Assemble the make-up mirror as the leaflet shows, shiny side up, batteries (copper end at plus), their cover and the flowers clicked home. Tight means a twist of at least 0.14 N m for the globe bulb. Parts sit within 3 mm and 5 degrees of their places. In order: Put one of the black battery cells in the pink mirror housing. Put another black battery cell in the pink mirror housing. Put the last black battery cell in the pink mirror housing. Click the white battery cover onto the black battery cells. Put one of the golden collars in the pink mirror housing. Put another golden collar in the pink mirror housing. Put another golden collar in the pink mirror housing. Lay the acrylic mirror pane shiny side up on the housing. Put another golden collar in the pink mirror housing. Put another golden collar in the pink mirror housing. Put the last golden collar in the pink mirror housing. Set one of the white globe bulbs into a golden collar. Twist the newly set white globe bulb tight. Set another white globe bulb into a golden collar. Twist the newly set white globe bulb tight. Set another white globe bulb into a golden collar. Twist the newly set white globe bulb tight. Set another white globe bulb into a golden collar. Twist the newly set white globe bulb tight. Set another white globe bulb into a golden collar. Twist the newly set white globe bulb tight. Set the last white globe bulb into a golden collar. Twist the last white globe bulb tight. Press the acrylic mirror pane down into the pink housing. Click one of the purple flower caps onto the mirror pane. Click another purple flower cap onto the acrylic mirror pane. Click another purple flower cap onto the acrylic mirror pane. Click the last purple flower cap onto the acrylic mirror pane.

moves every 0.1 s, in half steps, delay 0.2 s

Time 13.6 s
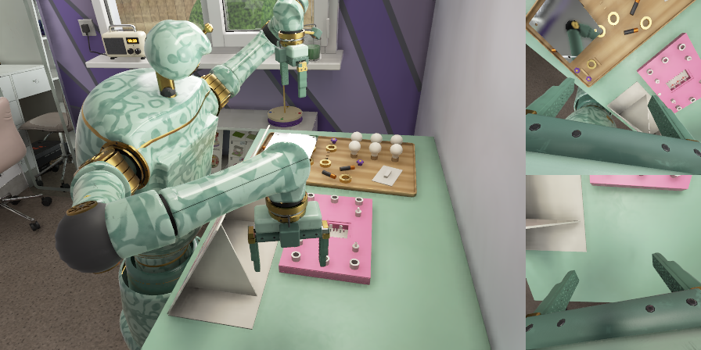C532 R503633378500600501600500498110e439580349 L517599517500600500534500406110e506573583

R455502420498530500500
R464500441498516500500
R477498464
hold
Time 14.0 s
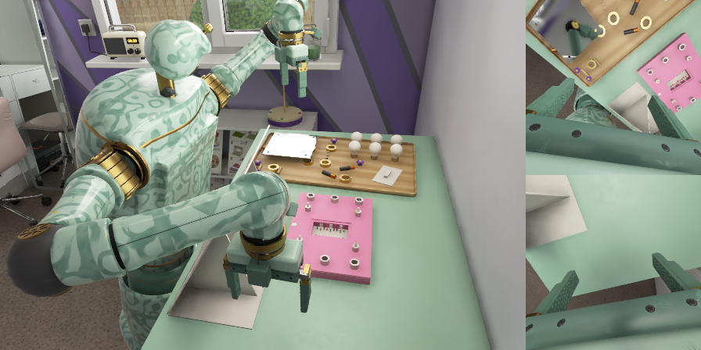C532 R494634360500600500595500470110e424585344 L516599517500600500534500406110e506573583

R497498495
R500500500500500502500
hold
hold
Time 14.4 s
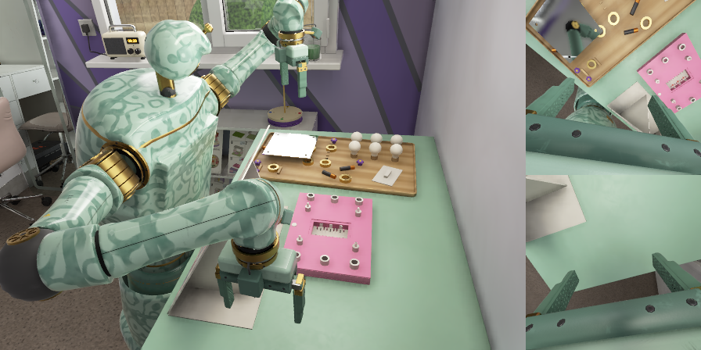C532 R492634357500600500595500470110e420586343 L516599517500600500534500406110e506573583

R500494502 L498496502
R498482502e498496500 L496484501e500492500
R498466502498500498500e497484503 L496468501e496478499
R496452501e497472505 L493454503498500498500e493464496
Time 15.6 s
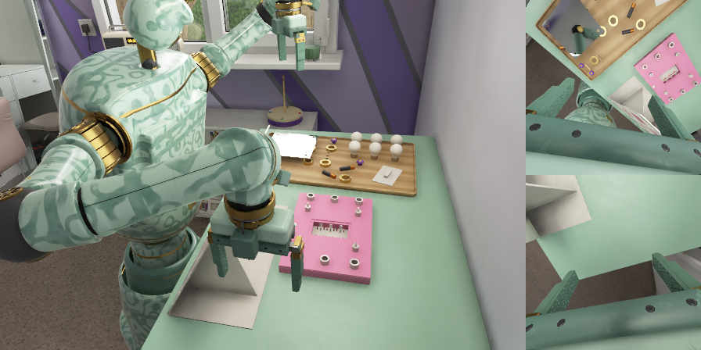C532 R492614357501600500595499469110e420571346 L516579518501600500534499406110e503557582

R500468500e500460508 L502466500500500500500e492460498
R500480500502500500500e501474506 L502480498502500502500e496472499
R502494500
hold
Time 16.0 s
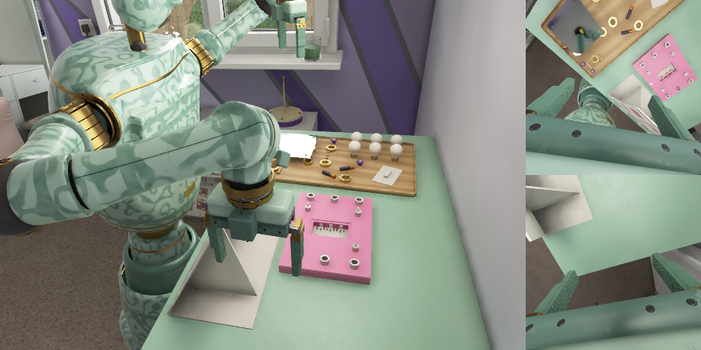C532 R492607357500600499595499470110e420562348 L516572518501600500534499406110e501548582

L500500500
hold
R498496500 L498496502
B497500501
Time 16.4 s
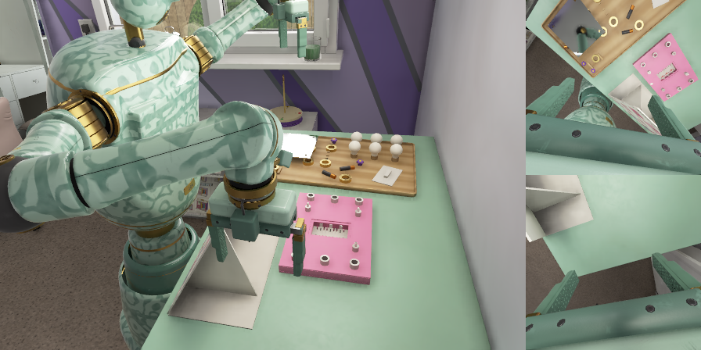C532 R492606357500600500595500470110e420561348 L516572517500600500534500406110e501546582

B488501505
B473503511
R493494504498500500500 B458505517
B447506521
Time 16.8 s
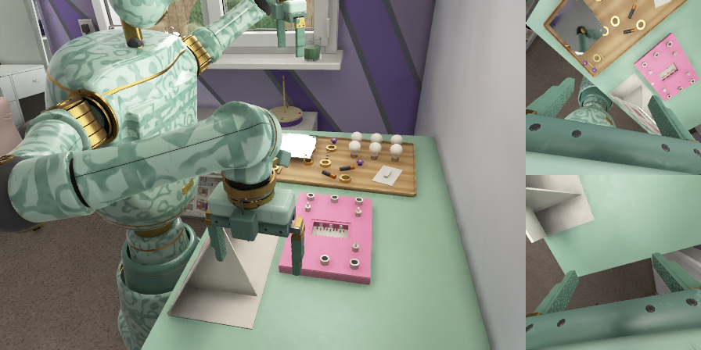C532 R491607359500600501596500470110e419561349 L514572519499600501535501406110e498546583

B444506523
B447505522
B456504518
B469503513
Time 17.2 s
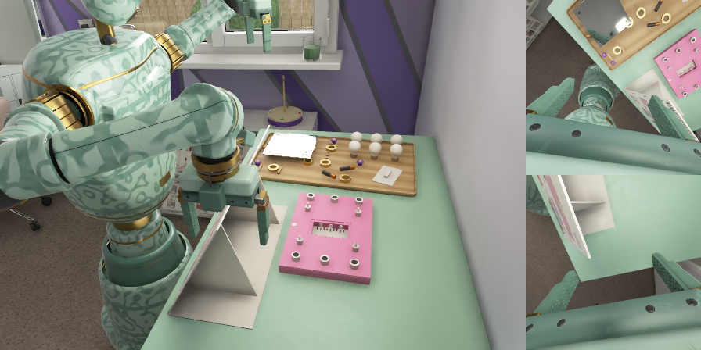C532 R480606373500600500597500476110e409561359 L494571534500600500540500408110e474546597

B484502506
hold
hold
hold
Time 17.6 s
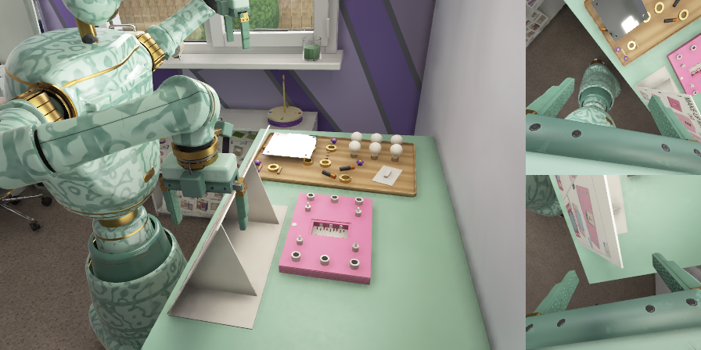C532 R471606382500600499598500479110e401561365 L479571544500600500543500410110e457546606

hold
hold
hold
hold
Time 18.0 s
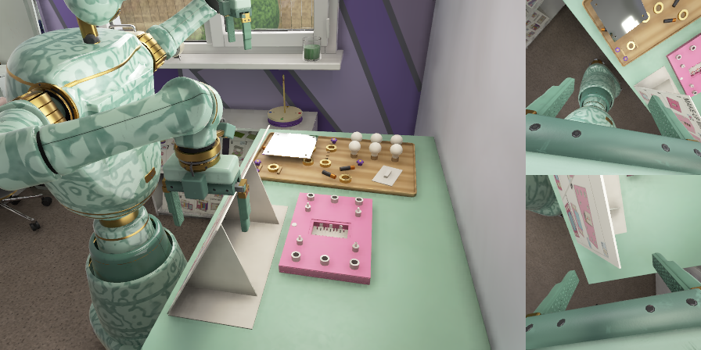C532 R472606381500600500598500479110e401561365 L479571543500600500543500410110e457546606

hold
hold
L502520507500508500474
L506546513500522500500
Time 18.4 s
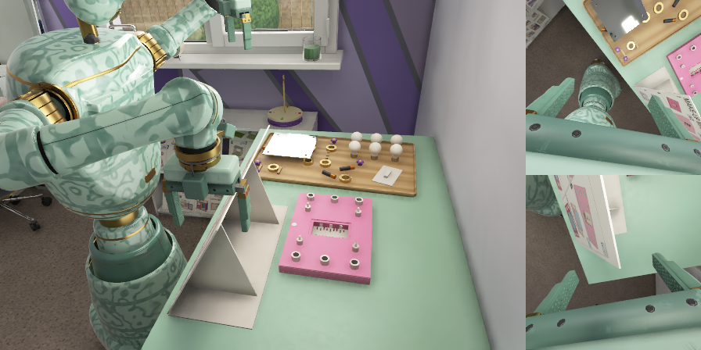C532 R472606381500600500598500479110e401561365 L480571543500600500543500410110e457546606

L510566520501554498500
L511574523501584498500
L509572522501600498500
L508568520501604498500
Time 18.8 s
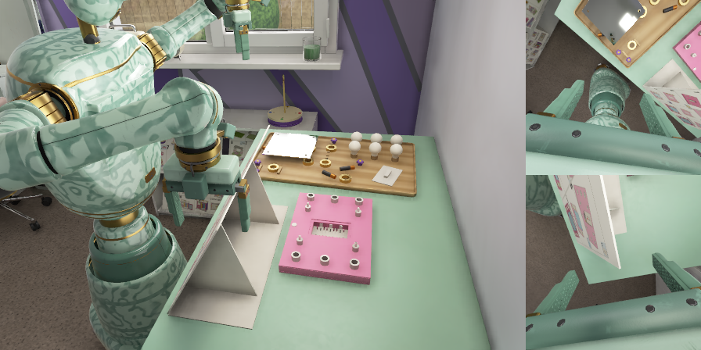C532 R472606381500600500598500479110e401561365 L481582546500600500517500401084e456551609

L508564520499606497500
L508564520499606497500
L510564520501608498500
L510564520501608496500
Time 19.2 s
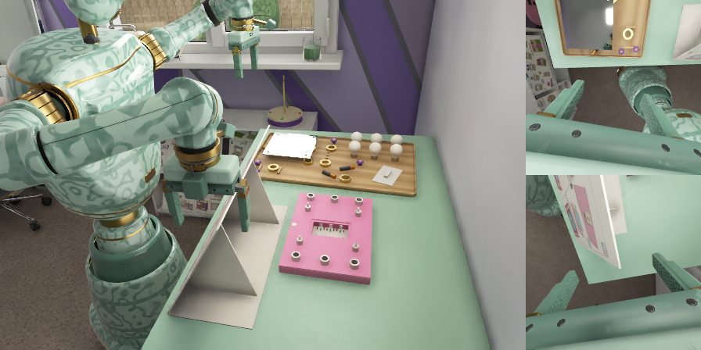C532 R472606381500600500598500479110e401561365 L483596550500600500444500417084e453558614

L509564518501606498500
L509564518501606498500
L508564520501606498500e487516514
L508564520501606498500e487514514
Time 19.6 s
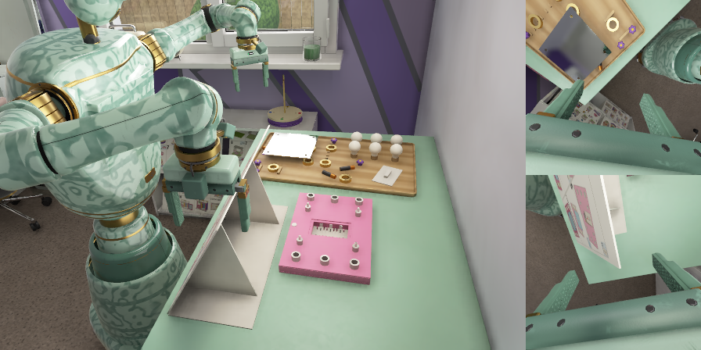C532 R472606381500600500598500479110e401561365 L485610554500600500402500481084e451563618

L510564520499606497500e488514511
L510564520499606497500
L510562520501608496500
L508564520501608496500
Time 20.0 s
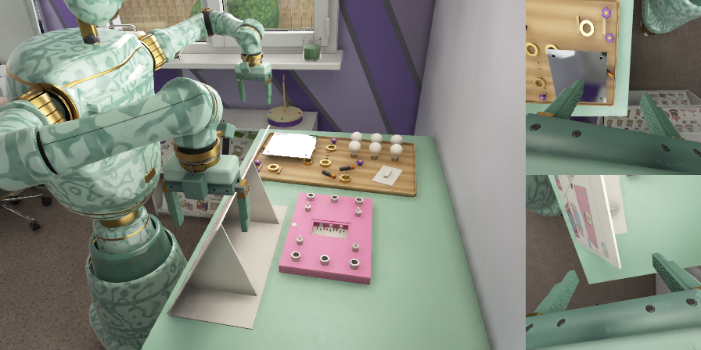C532 R472606381500600500598500479110e401561365 L487624559500600500417500555084e448567620

L509564518501608498500
L508568520501604498500
L510576520501594498500
L511582523501582498500
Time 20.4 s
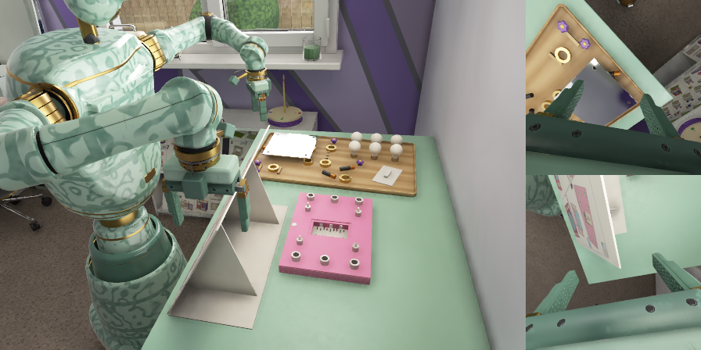C532 R472606381500600500598500479110e401561365 L489636562500600500471500596084e447570621

L509572518501550498500e508508496
L504552512501520498500
L503526505
L499508502
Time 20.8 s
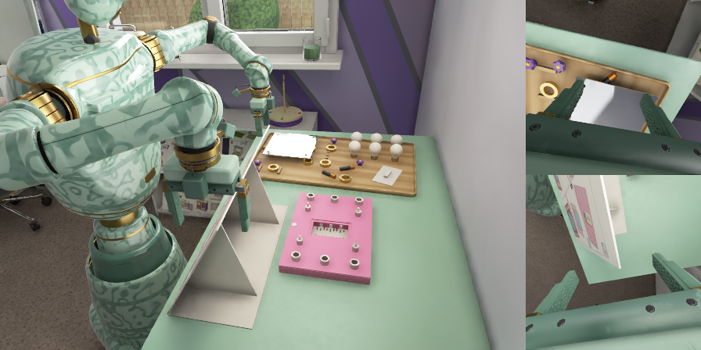C532 R472606381500600500598500479110e401561365 L491654567499600500529500596084e448574621

hold
hold
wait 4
L497518501500502500500
L496538501500504500500
